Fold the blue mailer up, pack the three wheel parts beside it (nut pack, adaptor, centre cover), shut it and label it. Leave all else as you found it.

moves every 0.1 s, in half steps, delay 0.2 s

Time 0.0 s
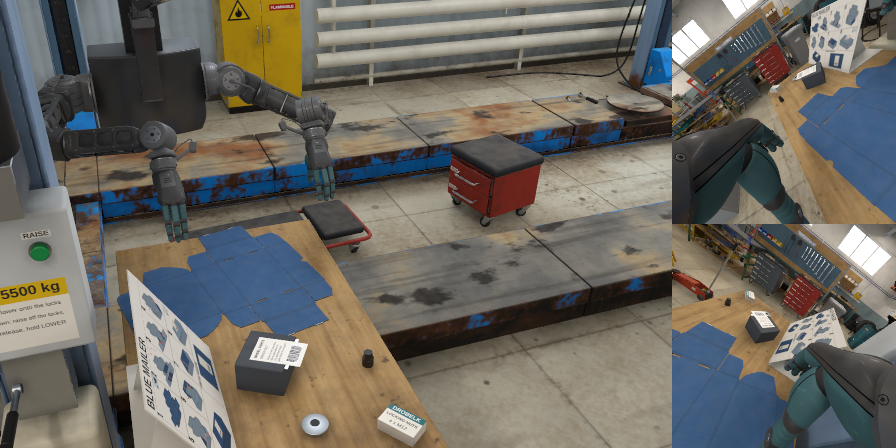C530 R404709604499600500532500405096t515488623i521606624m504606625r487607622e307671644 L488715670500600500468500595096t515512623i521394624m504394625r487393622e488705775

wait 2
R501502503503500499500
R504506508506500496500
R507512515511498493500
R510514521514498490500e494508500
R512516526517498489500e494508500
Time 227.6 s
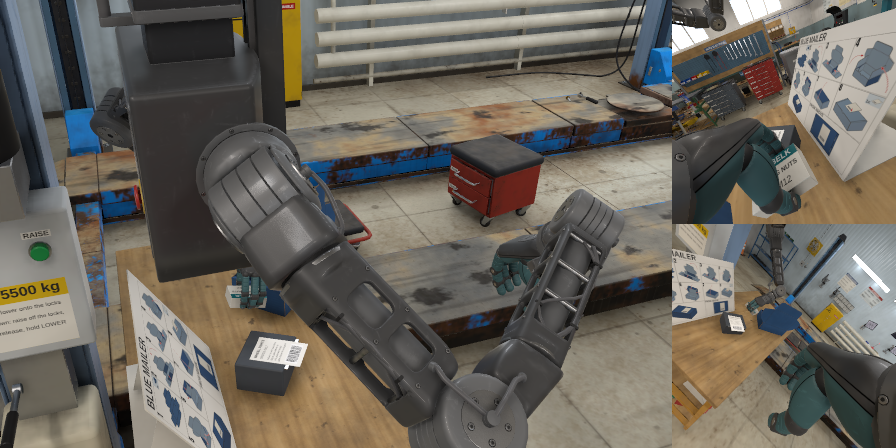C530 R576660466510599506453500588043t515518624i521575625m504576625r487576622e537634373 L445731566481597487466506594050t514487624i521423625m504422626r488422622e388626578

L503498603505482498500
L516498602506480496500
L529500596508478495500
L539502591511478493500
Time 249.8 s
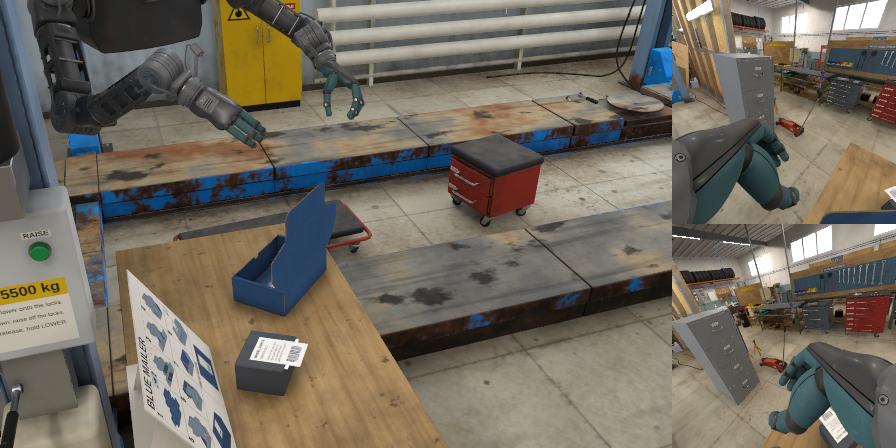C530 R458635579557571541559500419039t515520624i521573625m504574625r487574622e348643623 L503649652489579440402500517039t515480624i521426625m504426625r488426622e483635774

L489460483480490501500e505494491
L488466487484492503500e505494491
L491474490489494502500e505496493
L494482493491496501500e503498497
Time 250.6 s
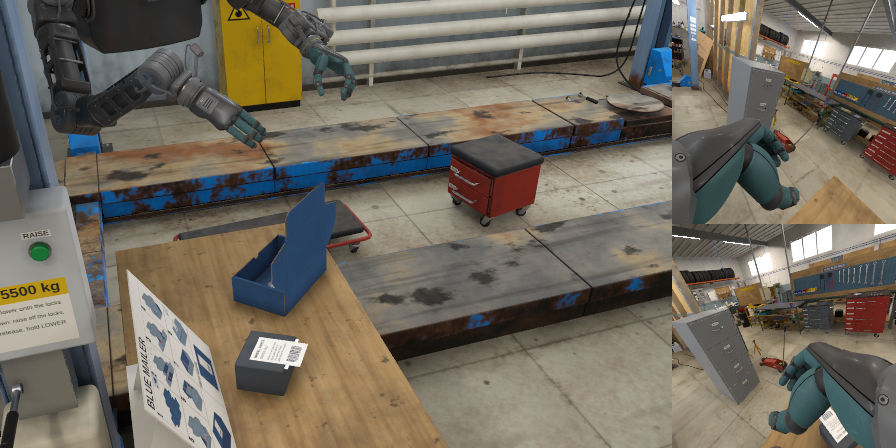C530 R458635579557571541559500419039t515520624i521573625m504574625r487574622e348643623 L499635646495564423400500506039t515480624i521426625m504426625r488426622e485634771

hold
R500506500 L500506500
R500514500e500514500 L500514500e500514500
R500524500e501526498 L500524500e500526500
R500532500e501534498 L500532500e501534498
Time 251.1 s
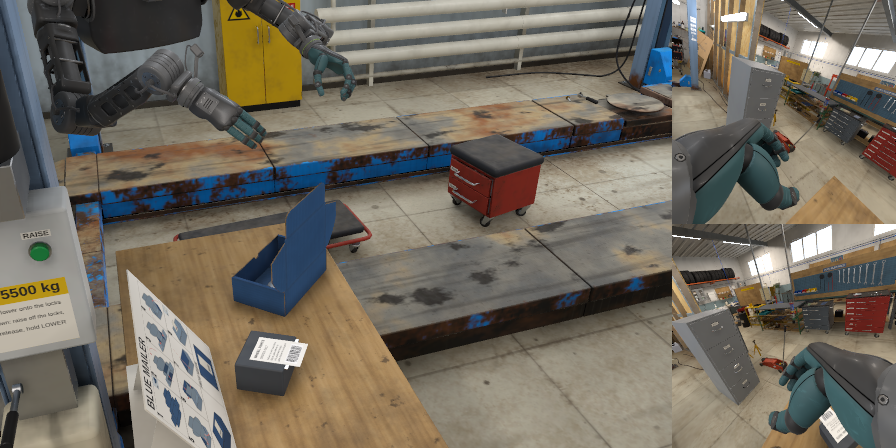C530 R458636579557571541559500419039t515520624i521573625m504574625r487574622e348644623 L499636646495564424400500506039t515480624i521426625m504426625r488426622e485635771

R500538500e500538500 L500536500e500538500
R500546500e499542502 L500546500e497542501
R500550500e499544504 L500550500e497544503
R500548500e499544502 L500548500e497542501
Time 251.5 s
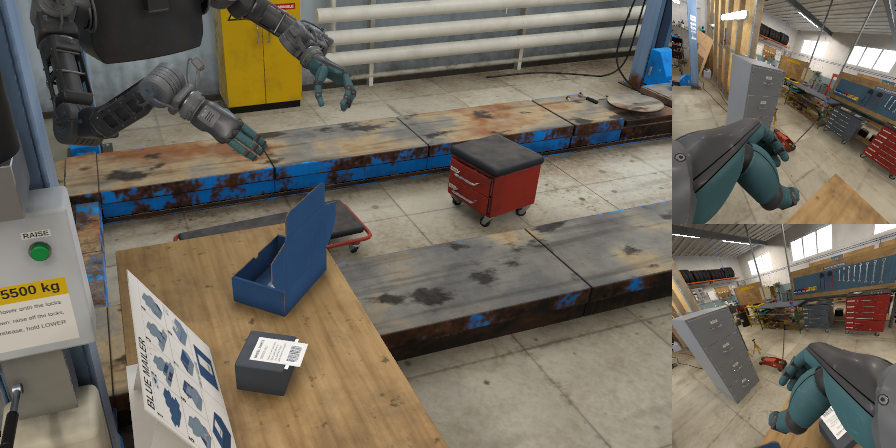C530 R458645579557571541559500419039t515520624i521573625m504574625r487574622e348652623 L499645646495564424400500506039t515480624i521426625m504426625r488426622e485643771

R500542500e500542500 L500542500e500542500
R500540500e500542500 L500540500e500542500
R500540500e500542500 L500540500e500542500
R500542500e500542500 L500542500e500542500
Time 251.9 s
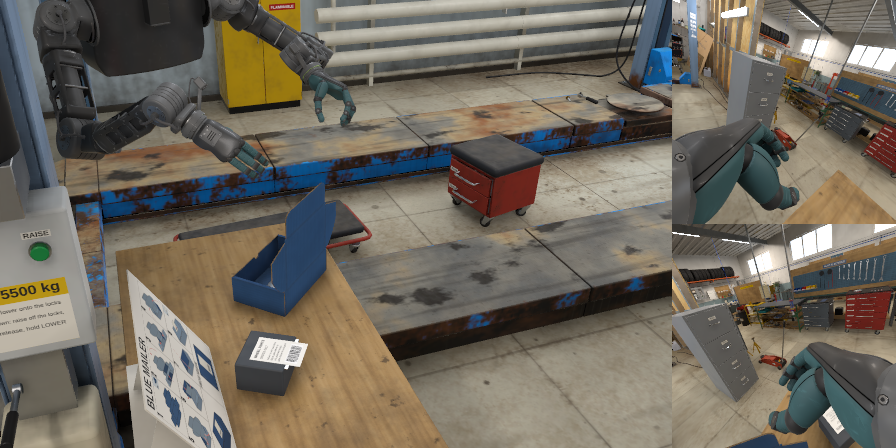C530 R458655579557571541559500419039t515520624i521573625m504574625r487574622e348661623 L500655646495564424400500506039t515480624i521426625m504426625r488426622e485652771

R500542500e500542500 L500542500e500542500
R500540500e500540500 L500540500e500540500
R500538500e500540500 L500538500e500538500
R500540500e500540500 L500540500e500540500
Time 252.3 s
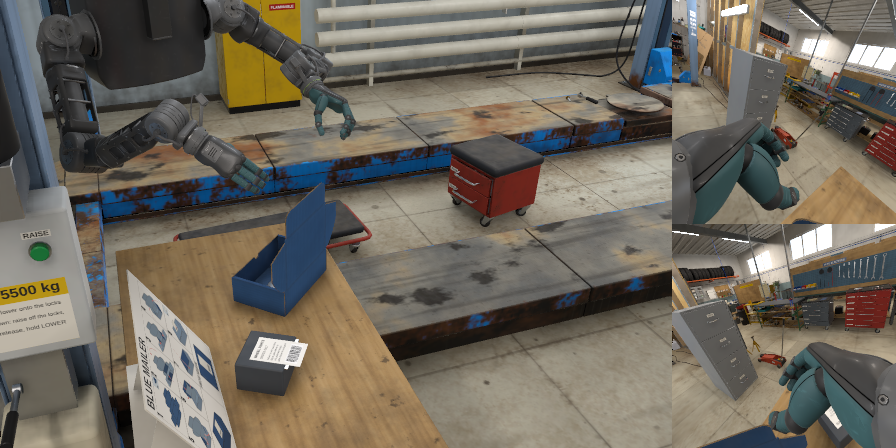C530 R458664579557571541559500419039t515520624i521573625m504574625r487574622e348671623 L500664646495564424400500506039t515480624i521426625m504426625r488426622e485662771

R500540500e500540500 L500540500e500540500
R500540500e500540500 L500538500e500540500
R500538500e500540500 L500536500e501540498
R500540500e500540500 L500540500e500540500
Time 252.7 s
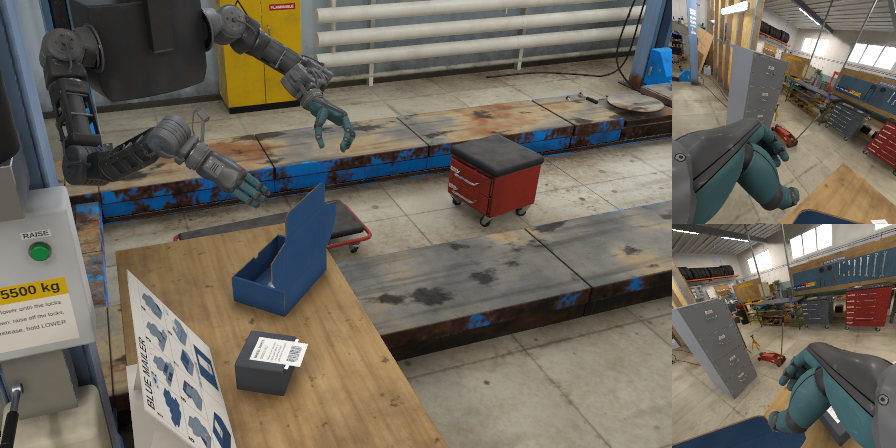C530 R458673579557571541559500419039t515520624i521573625m504574625r487574622e348679623 L500673646495564424400500506039t515480624i521426625m504426625r488426622e485670771

R500538500e500540500 L500540500e500540500
R500540500e500540500 L500542500e500540500
R500540500e500540500 L500540500e500540500
R500540500e500540500 L500540500e500540500
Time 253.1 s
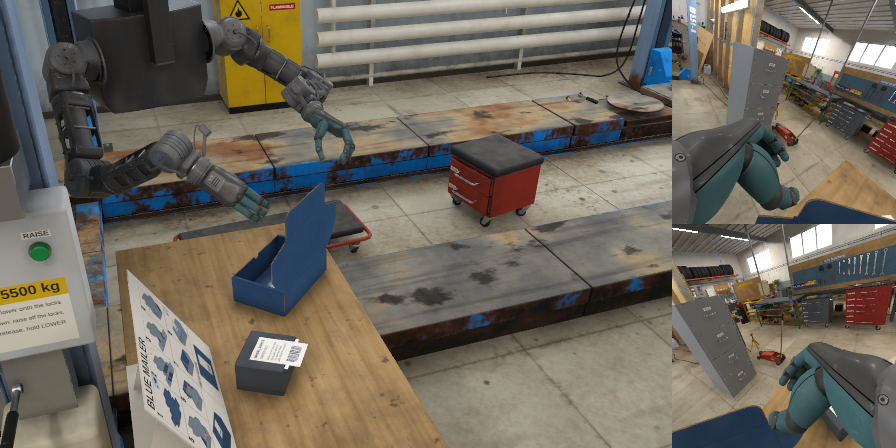C530 R458681579557571541559500419039t515520624i521573625m504574625r487574622e348688623 L499681646495564424400500506039t515480624i521426625m504426625r488426622e485679771

R500540500e500540500 L500540500e500540500
R500540500e500540500 L500540500e500540500
R500540500e500540500 L500540500e500540500
R500538500e500540500 L500538500e500540500
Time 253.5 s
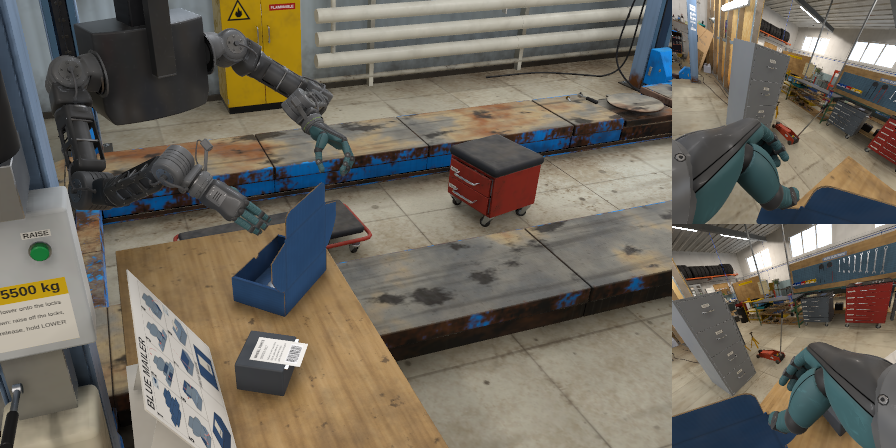C530 R458690579557571541559500419039t515520624i521573625m504574625r487574622e348697623 L500690646495564424400500506039t515480624i521426625m504426625r488426622e485688771

R500538500e500540500 L500538500e500540500
R500538500e500540500 L500538500e500540500
R500536500e501538498 L500536500e503538499
R500528500e501536496 L500528500e503536497
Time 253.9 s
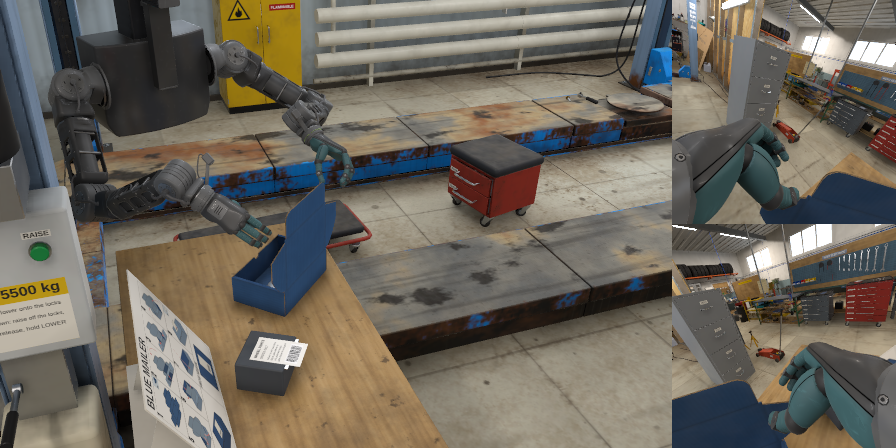C530 R458699579557571541559500419039t515520624i521573625m504574625r487574622e348706623 L500699646495564424400500506039t515480624i521426625m504426625r488426622e485697771

R500518500e501524496 L500518500e503526497
R500508500 L500508500
hold
hold
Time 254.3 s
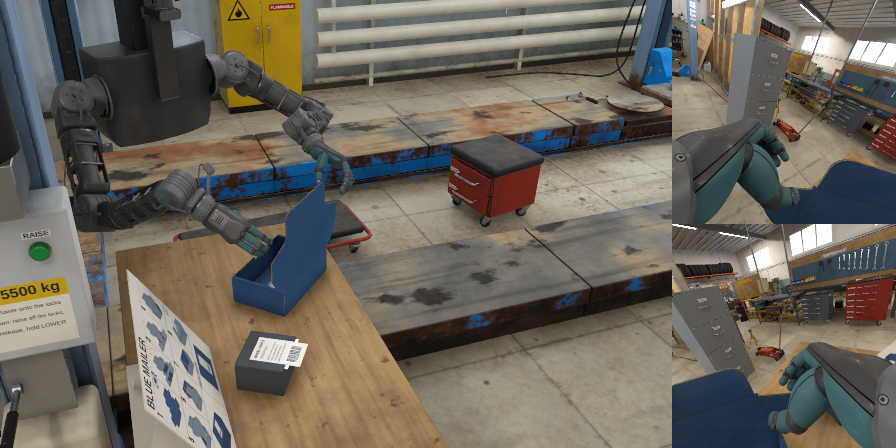C530 R458703579557571541559500419039t515520624i521573625m504574625r487574622e348711622 L499703646495564423400500506039t515480624i521426625m504426625r488426622e485702771

R500504500 L500504500
hold
Rt500501500m500499500r500499500 Lt500499500r500501500
R516506491t500504500i500499500 L501506498t500497500i500501500
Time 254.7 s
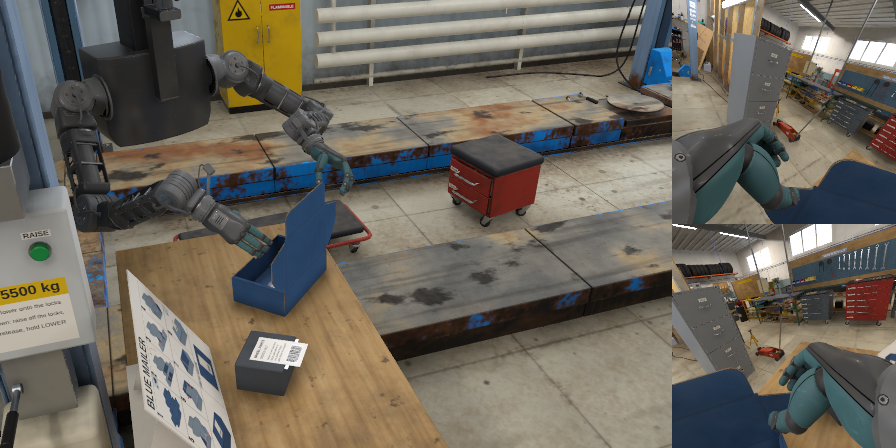C530 R458703579557571541559500419039t515520624i521573625m504574625r487574622e348711623 L499703646495564424400500506039t515480624i521426625m504426625r488426622e485702771

R543514475503502499500t500508499i500496500m500498500e523472485 L499516496497498501500t500492499i500504500m500501500
R545524476t500503500i500499500m500499500e519472483 L498526493t500497500i500501500
R524536487t500498500e508494496 L499536491t500502500
R508550501e499512508 L498550493
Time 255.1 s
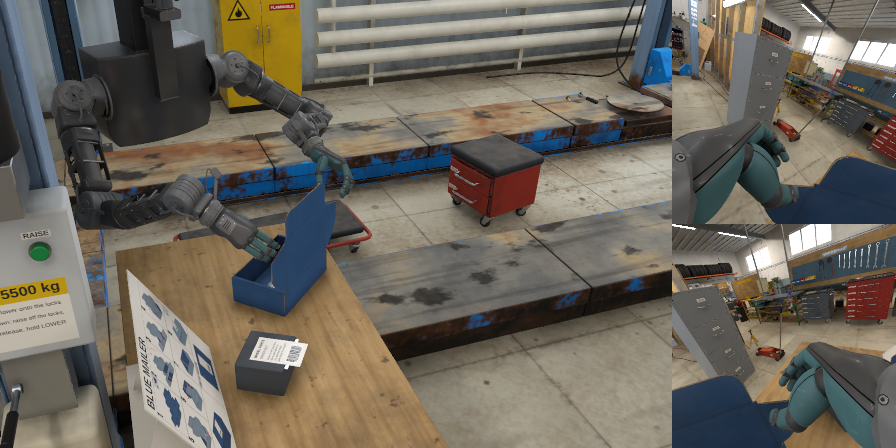C530 R465706575558570542558500419031t515525624i521571625m504573625r487574622e351707620 L500706645496563423400500505032t515475624i521429625m504427625r488427622e484704771

R504560506e490516509 L499560496
R503548503e488510504 L499544496
R500522500 L499522497
hold
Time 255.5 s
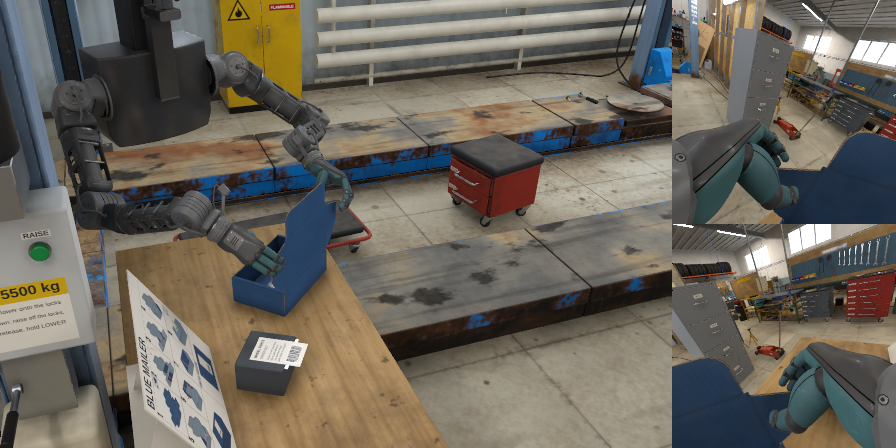C530 R466717576558570542558500419036t515521624i521572625m504573625r487574622e350709622 L499717644496563423400500505037t515479624i521427625m504427625r488427622e481707771

Rt500501500m500499500r500498500 Lt500499500r500501500
Rt500504500i500496500m500495500r500494500 Lt500496500i500504500m500504500r500505500
hold
Rt500504500i500496500m500495500r500494500 Lt500496500i500504500m500504500r500505500
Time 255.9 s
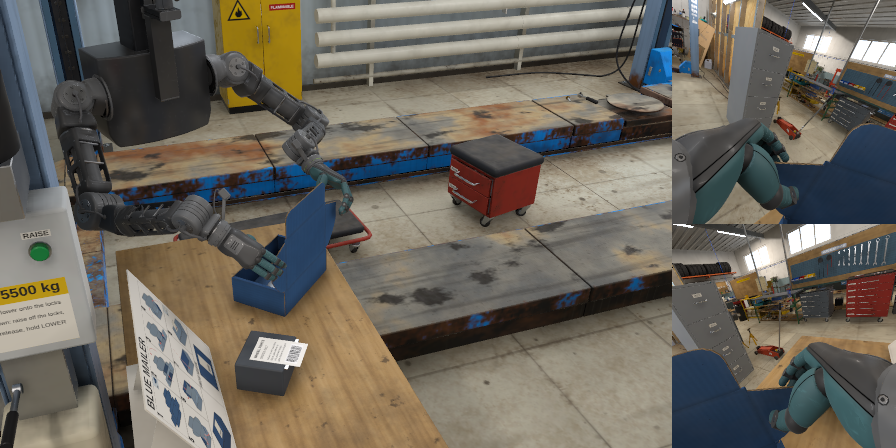C530 R466717576558570541558500419034t515522624i521572625m504571625r487571622e350709622 L499717643496563423400500505035t515478624i521428625m504428625r488428622e481707771

Rt500504500i500496500m500495500r500494500 Lt500496500i500504500m500504500r500505500
Ri500496500m500495500r500496499 Li500504500m500504500r500505500
Rt500504500i500496500m500495500r500500499 Lt500497500i500504500m500504500r500505500
Rt500504500i500496500m500495500 Lt500496500i500504500m500504500r500505500
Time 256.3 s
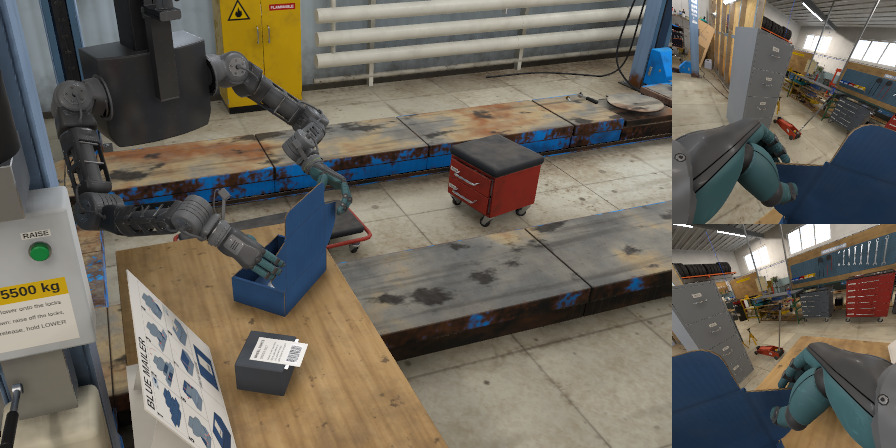C530 R466717576558570541558500419023t515527624i521566625m504565625r487565622e350709622 L499717643496563423400500505025t515473624i521433625m504433625r488435622e481707771

Rt500504500i500496500m500495500 Li500504500m500504500r500505500
Rt500504500i500496500m500495500 Lt500496500i500504500m500504500r500505500
Rt500504500i500495500m500495500 Lt499496500i500504500m500504500r500505500
Rt499504500i500495500m500495500 Lt499496500i500504500m500504500r500506500
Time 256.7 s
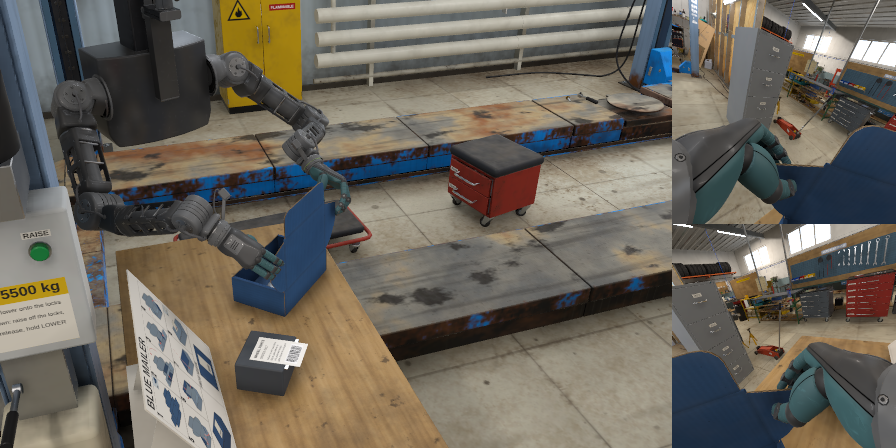C530 R466717576558570541558500419013t516532624i521561625m504559625r487566621e350709622 L499717643496563423400500505016t516469624i521438625m504438625r488440622e481707771

Rt499504500i500495500m500495500 Lt500496500i500505500m500504500r500506500
Rt500504500i500495500m500500499 Lt500501500i500505500m500504500r500500499
Rt500499500i500495500 Li500505500m500504500
Ri500495500 Li500505500m500504500
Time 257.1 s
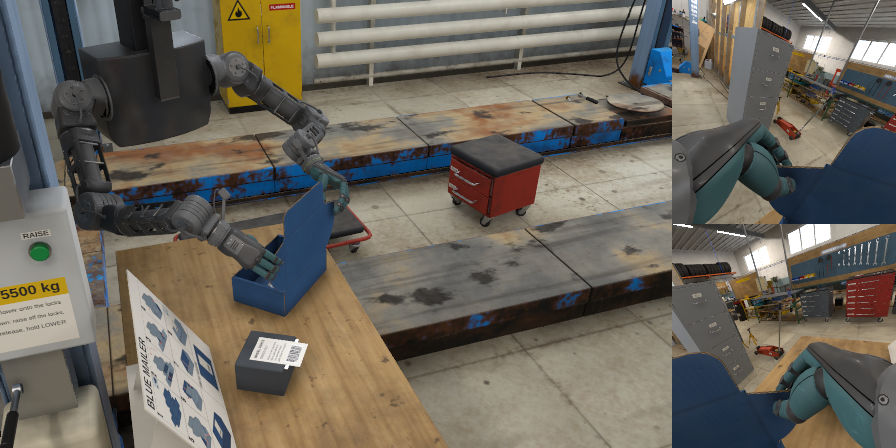C530 R466717576558570541558500419006t515535625i521556625m504556626r487566621e350709622 L499717643496563423400500505009t515468625i521444625m504443625r487444623e481707771

Rt500506498i500498499m500495499 Li500505500m500504500
Rt501515495i500495497m500493498r501499500 Lm500505500
Rt502522492i499492495m500491497r501498500 Lt501490498i500504498m500501499
Rt503521492 Lt502481495i499508496m501503498r500502499
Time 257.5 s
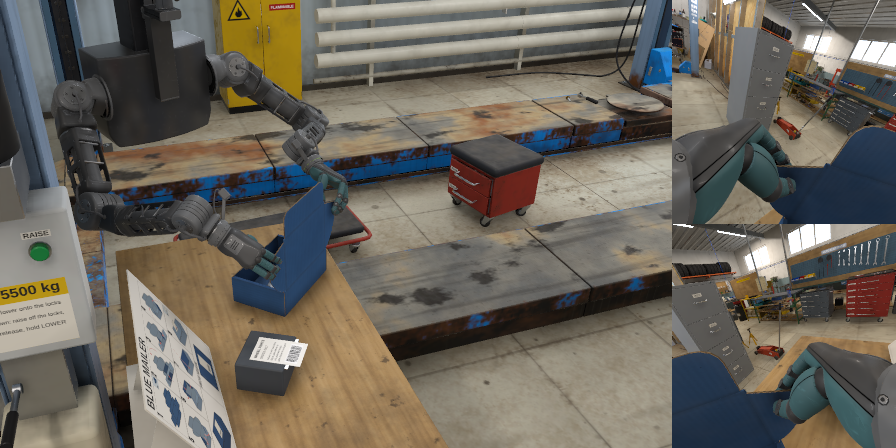C530 R466717576558570541558500419002t515536624i521551624m504556626r487566621e350709622 L499717643496563423400500505005t515469624i521449626m504447625r488442621e481707771

Rt503519493m501491496r500498500 Lt502480494i499508496m501503498
Rr500498500 Lm501506497r500503499
Lt502483494i499510496m500507497
Ri500492496r500498500 Lt502482493i499510495
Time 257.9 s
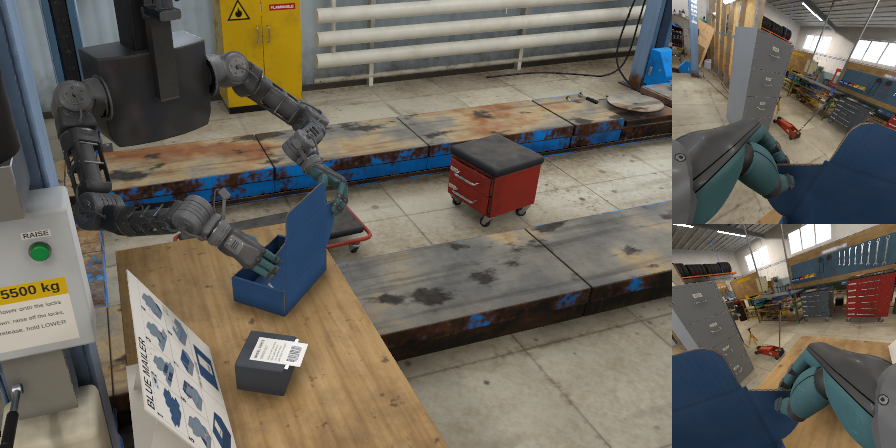C530 R466717576558570541558500419000t515539624i520551624m504555626r488564621e350709622 L499717643496563423400500506000t515463624i520451624m505447625r487442621e481707771

Lt502481493i499511496m500507497
Lr501503499
Ri500492497r500498499
hold
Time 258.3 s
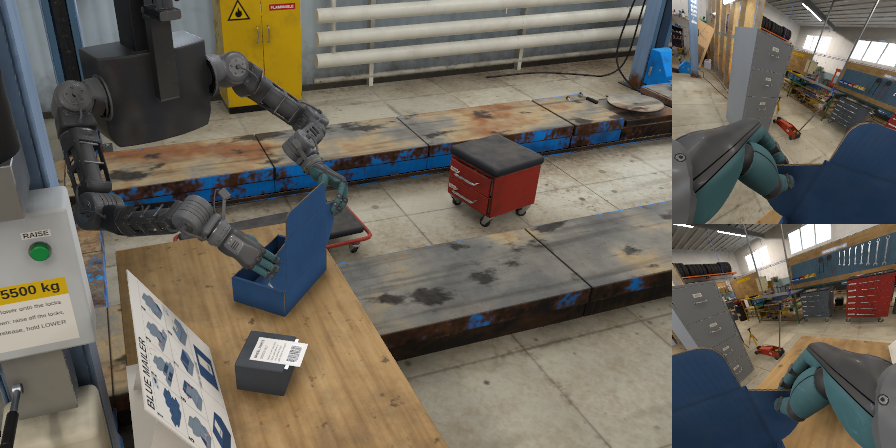C530 R466717576558570541558500419000t515539624i520551624m504555625r488562621e350709622 L499717643496563423400500506000t515464624i519451625m504448625r487443621e481707771

hold
hold
R486502503505518493500 L487502506500476500500
R474504512507536488500 L473502509498454499500
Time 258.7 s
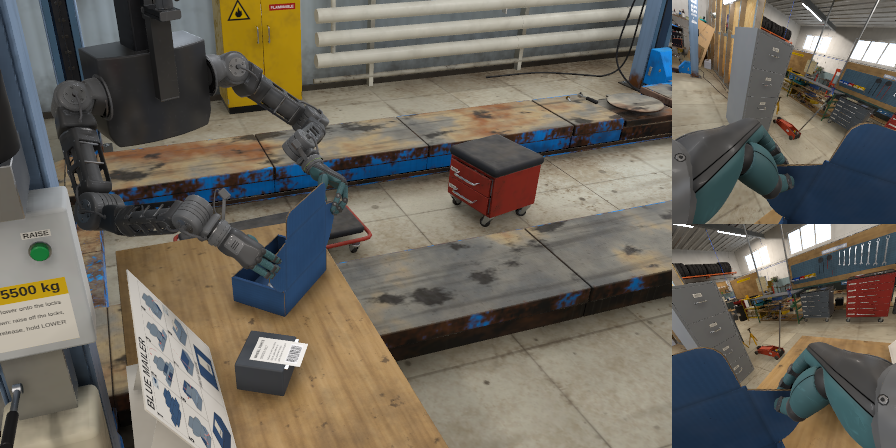C530 R466717576558570541558500419000t515538624i520551624m504555625r488562621e350709622 L499717643496563423400500506000t515464624i519451625m504448625r488444621e481707771

R466506524507542486500 L457504506494444498500e455558430
R472506537508544484500e463556555 L452504497492444497500e449554413
R477506551508548484500e461550554 L442504483489446496500e440550401
R484506567506550483500e470544557 L434506470485448495500e430544394
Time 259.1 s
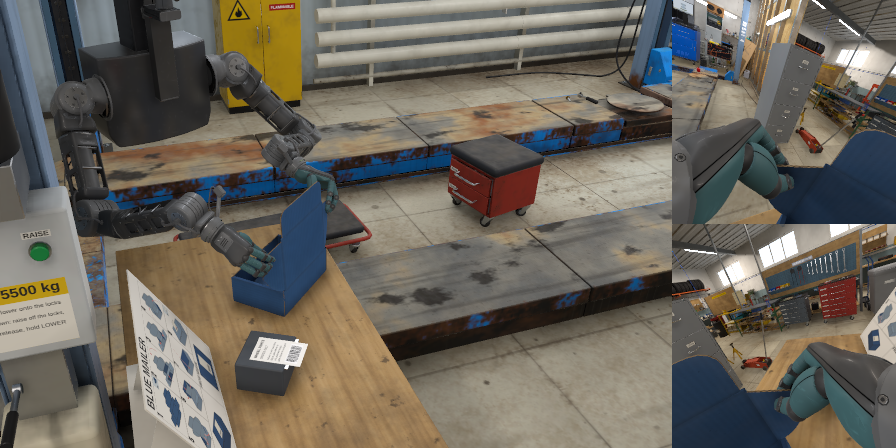C530 R461718580575562525532500405000t514539623i520551624m504555625r488562621e342721631 L494717645526560425405500468000t514464624i519452625m504448625r488443621e472718758

R506506570503548480500e499536561 L443504452484450492500i501513494r500501500e414538386
R527502565502542482500t502515494i500489495e524524556 L462502441484458490500e417522389
R527500544502526488500e524512534 L480500455490476492500i501514494m500503499e451506431
Rt498515494i500488495 L490500475t498484494m500505498
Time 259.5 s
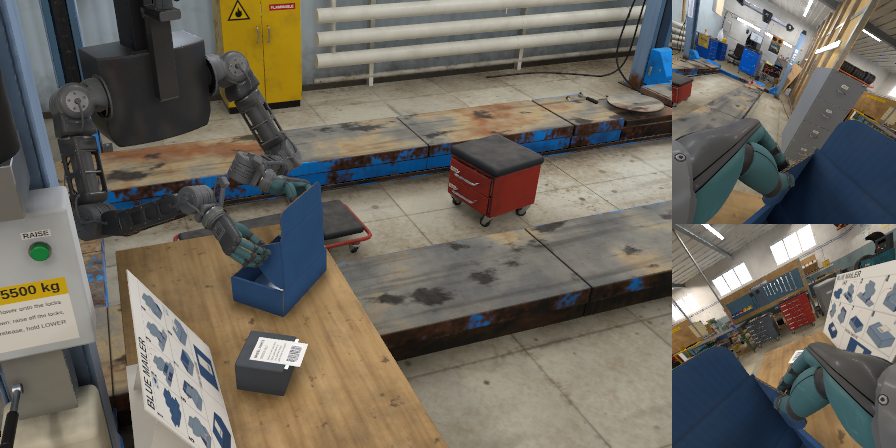C530 R460718591586551496496500400000t518540624i521556625m504553625r488561620e340728643 L484718638556550434424500435000t518462624i520446626m504448625r488445621e456726735

hold
Rt495513494m500490495 Lt496486494m501507496r500501500
hold
R509502516501494498500 L491500488498506499500
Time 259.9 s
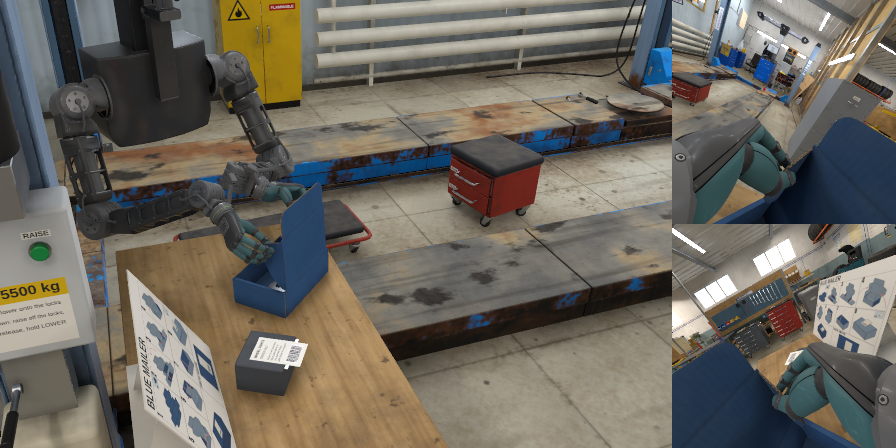C530 R461718592587549491490500401001t519541623i522559626m504556626r488561620e341729645 L484718637560549437427500431000t519460623i521444627m503447625r488445621e454726732

R489514524499494491500t495512495e462506494 L473512499493506495500t495487495
R466530534500492483500e429514502 L452528508487508489500e471524534
R456546539501490481500e424522528 L441544515485512488500e459532549
R459556536500488483500t495512495i498484494e431524543 L443554515487516489500e455532558
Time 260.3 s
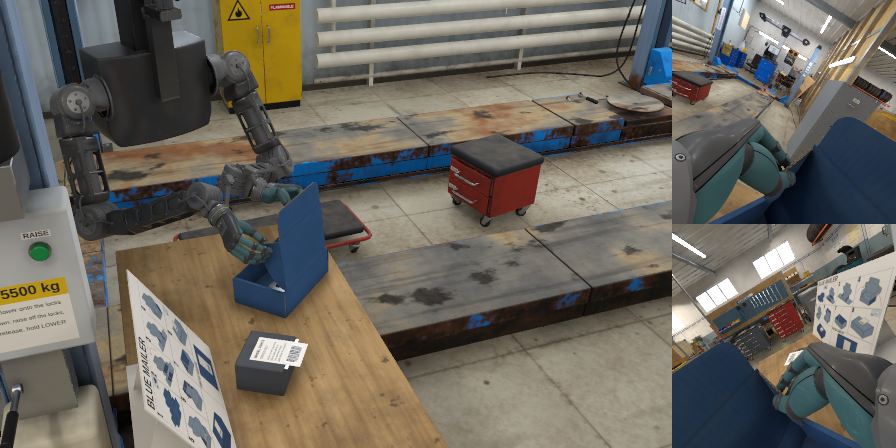C530 R457720594590543491490500400001t518541623i522559626m503555626r488561620e333730645 L480720638562543435428500431000t518461624i522444627m504447625r488446621e451729735

R466562528501486481500 L456560516487518489500e460526562
R473564522500484483500 L463562514486516491500e465520560
R487546517502488490500 L476544506491512495500e479512539
Rt500515495m501492496 L491518497
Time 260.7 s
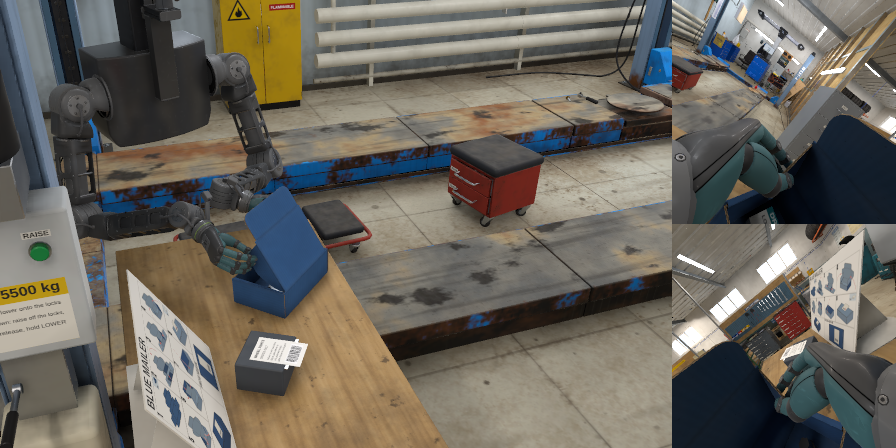C530 R448731598595530496496500400003t514538623i521558626m503555625r488561620e319734654 L471731643561530427423500436002t514462624i523443627m504446625r488446621e442734747

hold
Lt502485494m500507497r500501500
hold
Rt501512496i499488496m501494497
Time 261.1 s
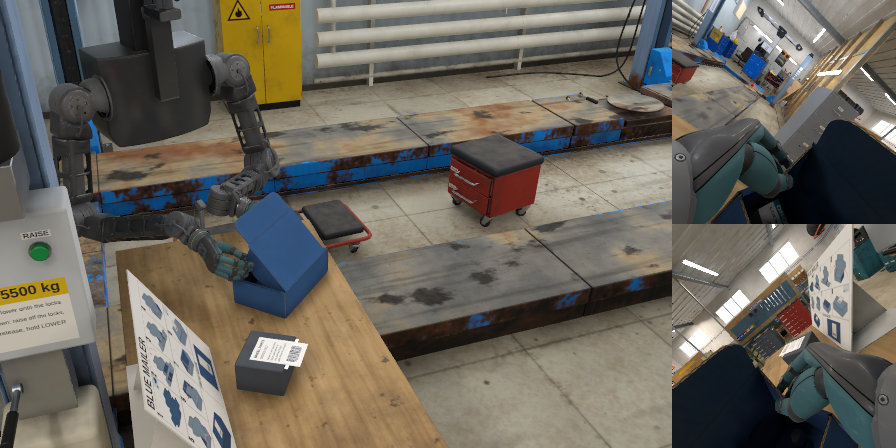C530 R447733598596529498497500400003t513538624i521558626m504555625r488561620e318735655 L470733644561528426423500437002t514462624i523443627m504447625r488447621e441735749

Rt500504499i500496499m500498499 L498504493502510501500t502487495m501506497
Rt500499500i500501500m500501500r500501500 L498504495500514500500
Rt500497500i500503500m500503500r500504500 L499504496499516502500t502487496m501505498
Rt499495500i500504500m500505500r500506500 L498504495497516501500t501487496m500504498
Rt500490500i500506499m500512500r500508501 L498504495498514499500i497519492
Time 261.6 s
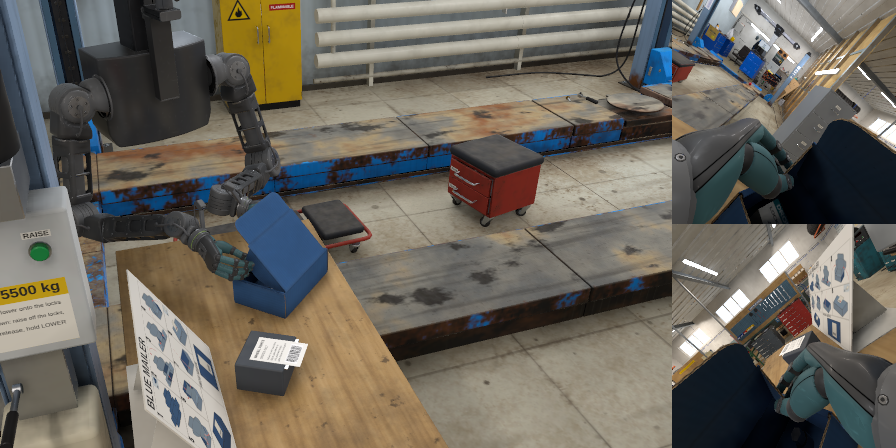C530 R448733599596529498498501400006t514537624i521560626m504555625r488561620e318735655 L470733644558527423420500440003t515463624i523444627m504447625r488447621e443735752

Rt500489500i500505498m500509500r500504501 L499504497500514500500
Rt501494500r500500501 L499504497500514500500t502486496
R497498501t501496500i500504498m500505500r500501500 L500502500498514499500t501486495i494516493m501503499
R468486499 L498502499498514499500
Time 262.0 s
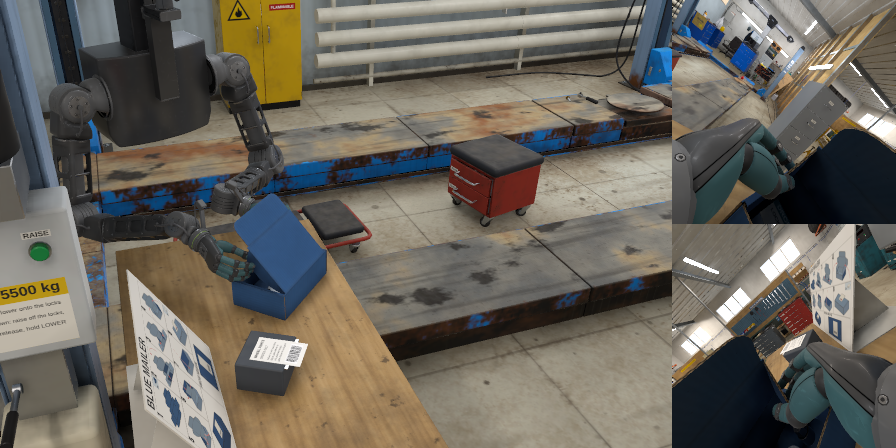C530 R448733599596529499499501400026t514527624i521569625m504566625r488568621e318735654 L471733644552526419416500446003t516465624i526446627m504448625r488447621e445734755

R437470498t501496500i500504500m500505500r500505500 L500502500498514499500i495517492
R430466500 L498504499498514499500i498518492
R442466500499498502500t500494500i500504501m500505500r500506500 L499504502498512499500
R463464503495492509500i500502501 L503500503498512499500t498485495i493513494m500501500
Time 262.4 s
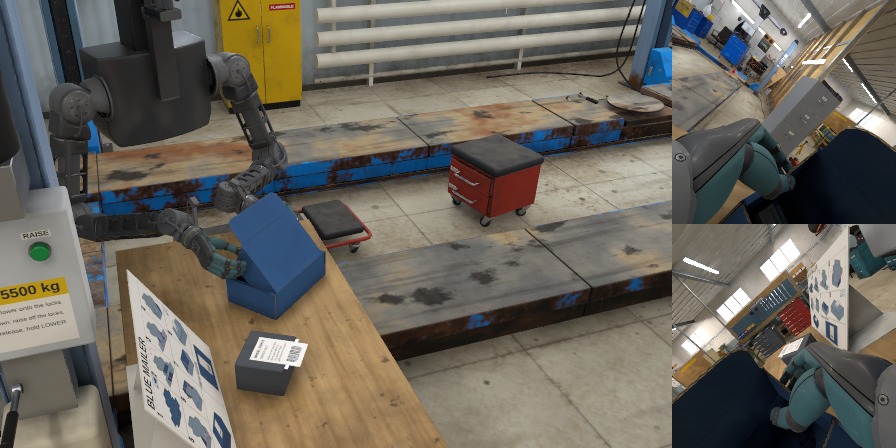C530 R439729599596529500499501400033t515524624i521573624m504571625r488571621e308733653 L470733644546524414412499453000t517464624i525449626m504449625r488447621e448733759

R476464506492486516500t500494500i500503501m500506500r500506500e458460434 L505500504498512499500i493513494m500502499
R484462509490482522500e465450421 L505502504497510497500
R488464510489480524500t500494500i500504500m500505500r500505500e474446420 L503504503499510497500
R490466509490480526500e481444423 L503504503498510499500
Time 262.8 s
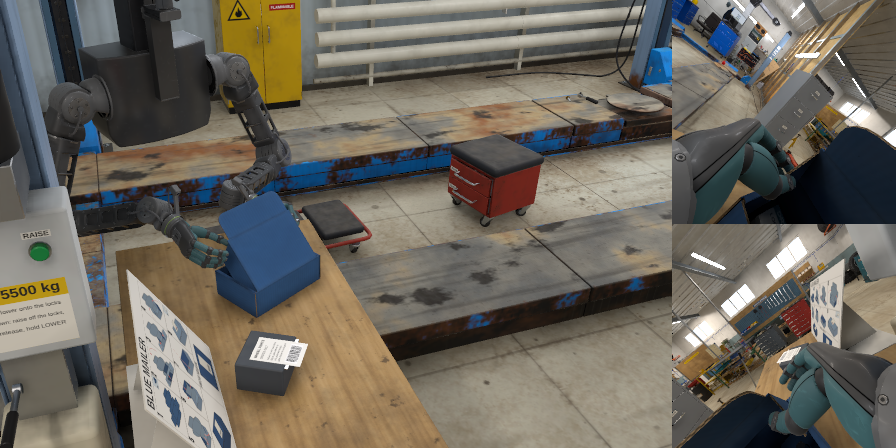C530 R431721600593537505506497400044t515518624i521577625m504576625r488577621e298725641 L471733644539522411408499460000t515465624i520450625m504450624r488447621e451731764

R493466506490480526500t500495500i500505500m500505500r500505500e490442428 L505504504498510499500
R498464506489480526500i500504500e499442432
R501462504489478526500t500495500i500505500m500505500r500505500e508444437
R506456500488476527500i500504500m500504500r500504500e522446440
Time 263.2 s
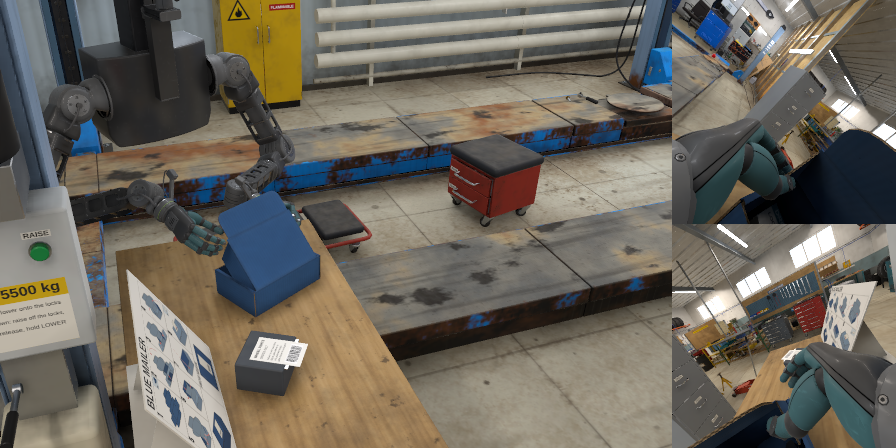C530 R429715602582555514522492403054t515512624i521581625m504581625r488582621e296713625 L471733644533520408406500466000t515465624i519450625m504450624r488447621e453730766

R515450501487476529500t500495500i500505500m500505500r500505500e538448442
R524450504487476529500t500496500i500504500m500504500r500504500
R532448505487476529500t501495500i500505500m500505500r500505500
R536454507487476529500t502495500i500504500m500504500r500505500
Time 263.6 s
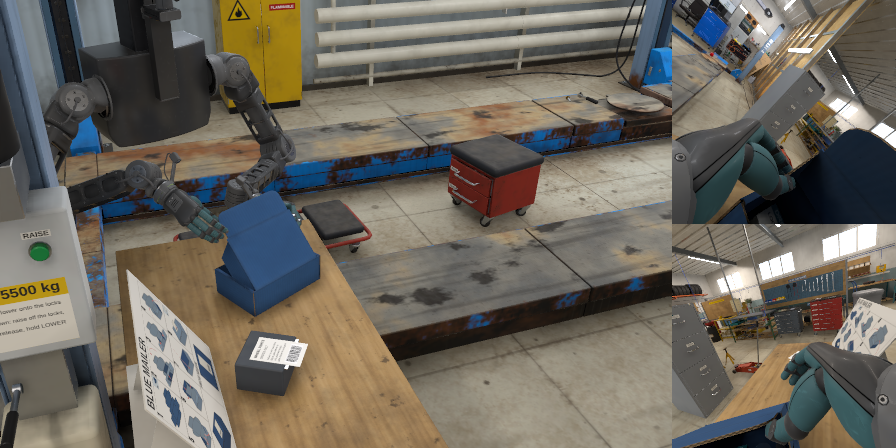C530 R430706603566573520540489409065t514506624i521587626m504587625r488587621e304702613 L471733644533520408406500466000t515465624i519450625m504450624r488447621e453730766

R537464509487476529500i500504500m500504500
R537478509487474529500
R540490508487476529500
R544496508487476529500
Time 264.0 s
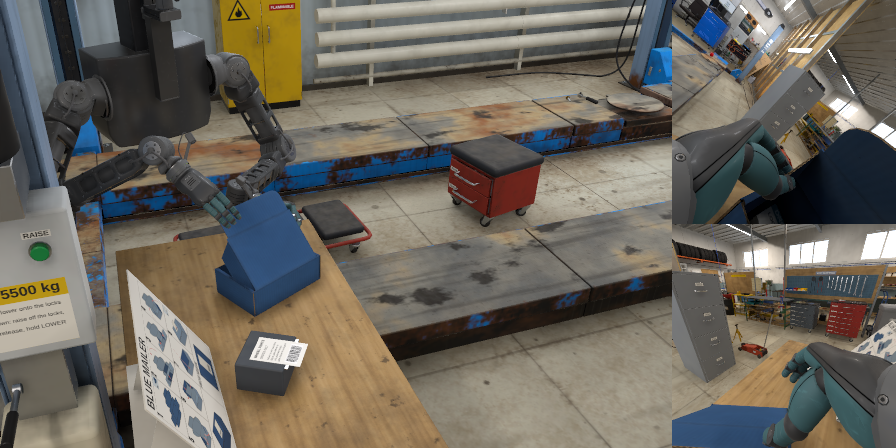C530 R437697605544587523558492419076t515501624i521592626m504592625r488592621e320694606 L471733644533520408406500466000t515465624i519450625m504450624r488447621e453730766

R547498511487476529500t500501500
R550500510487476529500
R552502510487476529500
R551502512487476529500
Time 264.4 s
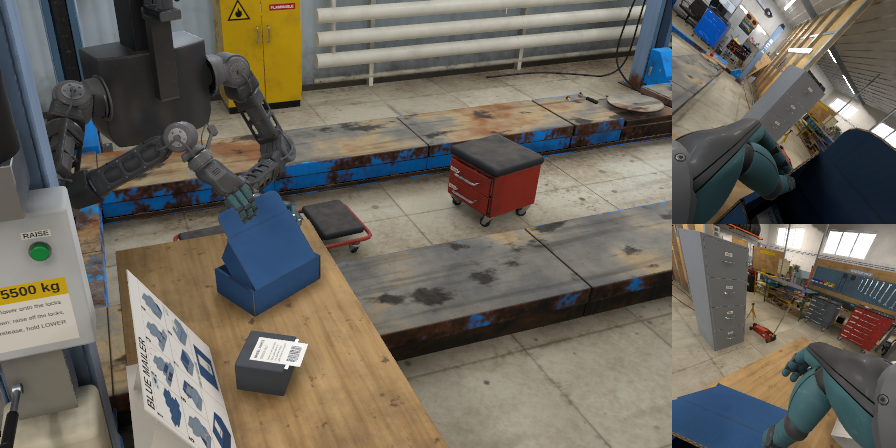C530 R446697606519596520573500432077t515501624i521592626m504593625r488593621e338687604 L471733644533520408406500466000t515465624i519450625m504450624r488447621e453730766

R550504514487478529500
R545506512489480526500 Lt499484495
R539512514492484523500
R531528515495490513500
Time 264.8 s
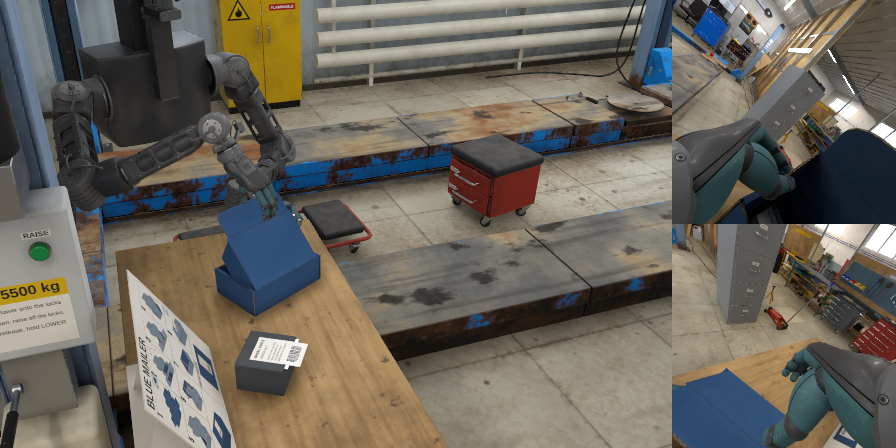C530 R456698609494599512583512445076t515501624i521592626m504593625r488593621e356679607 L471733644533520408406500466000t515465624i519450625m504450624r488447621e453730766

R525540518
R513530511
hold
hold
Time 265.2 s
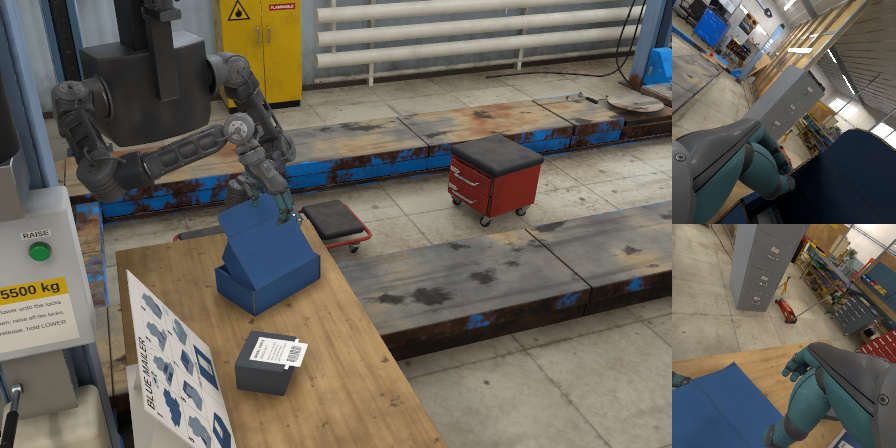C530 R462704612485598508585517450076t515501624i521592626m504593625r488593621e362679610 L471733644533520408406500466000t515465624i519450625m504450624r488447621e453730766

hold
R475500504500518500500
R452500508500536500500e469508486
R449502511500540500500e471506487
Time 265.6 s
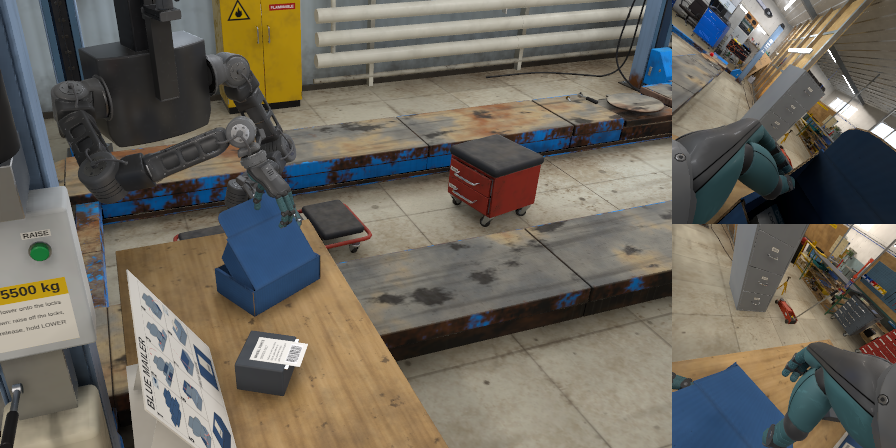C530 R461704612486599509582517446076t515501624i521592626m504593625r488593621e361679609 L471733644533520408406500466000t515465624i519450625m504450624r488447621e453730766

R458502515500536500500t500502500r500497500
R467508520498522499500t500507501i500498500m500499500
R473514522t500504500i500496500m500495500r500496500 Lt498485495
R477522521498502499500t500506500i500497500m500498500
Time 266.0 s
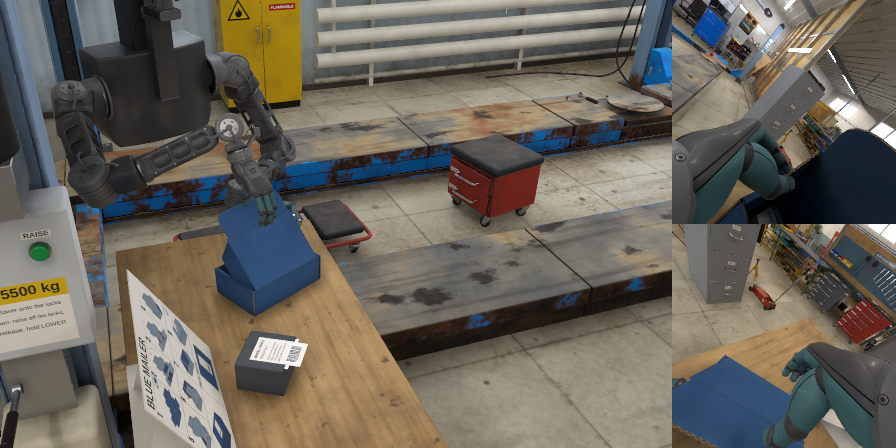C530 R451705616489599511567516427074t515503624i521592626m504592625r488591621e355682607 L471733644533520408406500466000t515465624i519450625m504450624r488447621e454730766

R477530521t500511500i500494500m501496500
R480542520497500497500t500502500i500499500m500499500
R484552515492500493500t500499500r500498500 L500500500500502500500
R490550511484500486500t500494500i500499500m500498500
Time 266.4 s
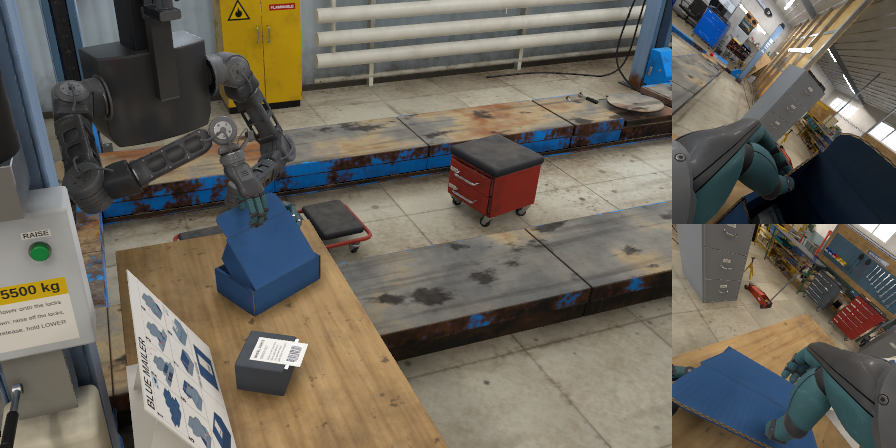C530 R447711620491599510566513426059t515513624i521587626m504588625r488589621e351686607 L471734645533521408406500466000t513465624i519450625m504450624r488447621e453730766

R493544508476500478500t500498500i500497500m500496500r500496500 Lt502484495i501513494
R494532504474500473500t500506500i500498500m500499500
R497520503474500471500t500512500i500496500m500498500
R499512502482500480500t501517499i500493500m500497500 Li495508496
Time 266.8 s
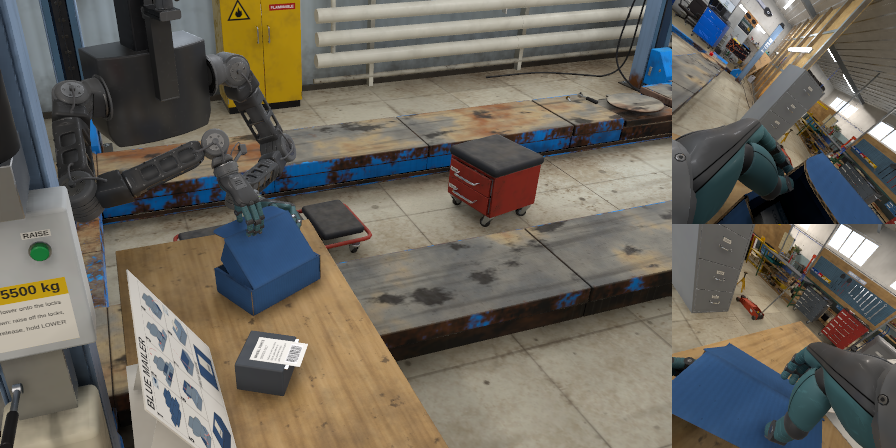C530 R445719621506600495566492425062t515508624i521585626m504586625r488585621e343692607 L471734644533521408406500466000t514466625i525451625m504451624r488447621e453730766

R501508503t501498500i500499500m500498500
Rt501495500
Rt501492500 Lt502484495i497512495
Rt501493500
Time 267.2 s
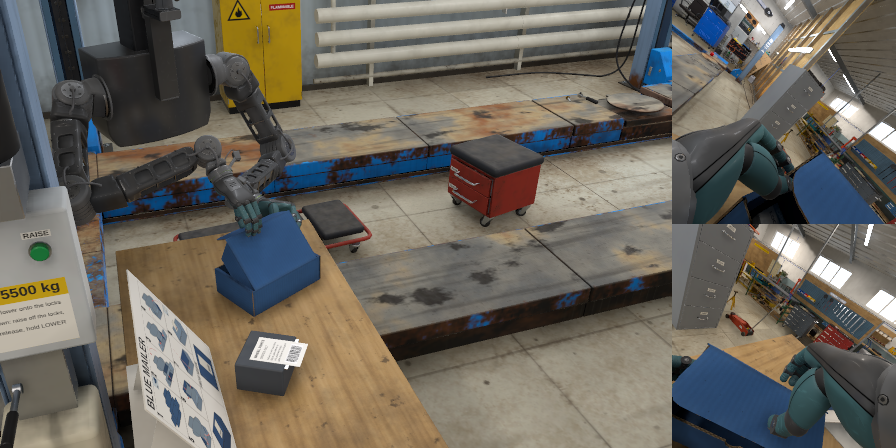C530 R445720621514598487565481426055t515513624i521583626m504584625r488584621e341694607 L471733644533520408406500466000t513465624i521450625m504450624r488447621e453730766

hold
Lt504484495i500513494
hold
hold
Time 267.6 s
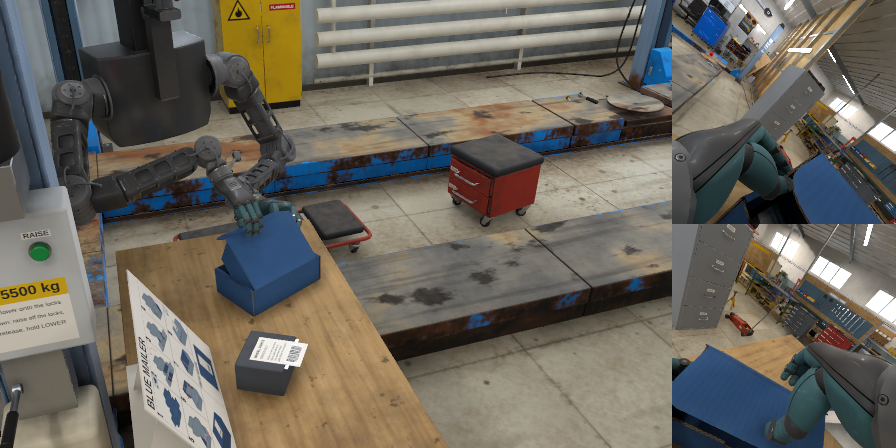C530 R445720621514598487565481426061t515508624i521584626m504584625r488584621e341694607 L471733644533520408406500466000t512466624i518450625m504450624r488447621e454730766

R500512500487504489500t500504501i500498500m500499500r500498500e490504498
R499518502477506477500t500511500i500495500m500497500
R499516504483504483500t501518499i500492499m500496499
R500508500492500493500t501520498i500491499m500495499
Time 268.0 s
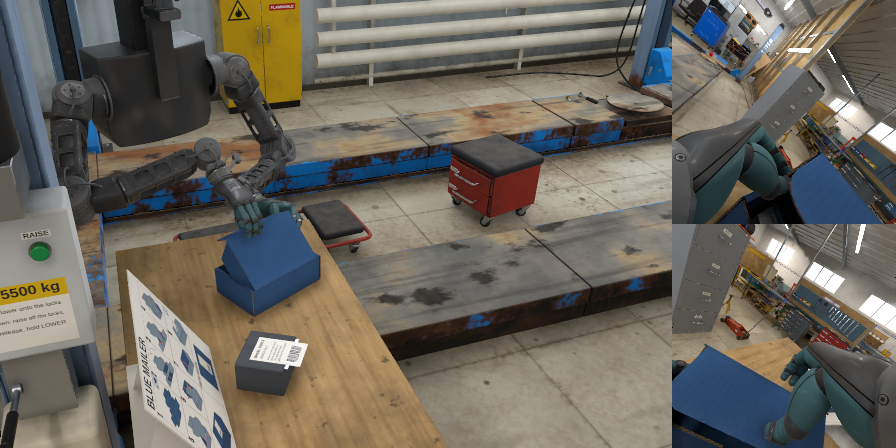C530 R446721621522595479561470427058t515509624i521582626m504583625r488583621e339695608 L471733644533520408406500466000t512466624i517451625m504450624r488447621e454730766

Rt501499500i500503500m500501500
R501500496501500503500t500492501i500508501m500504501r500502500
R503496497512500513500t500488501i500509501
R503492497521500523500t500489500i500505500m500504500r500503500
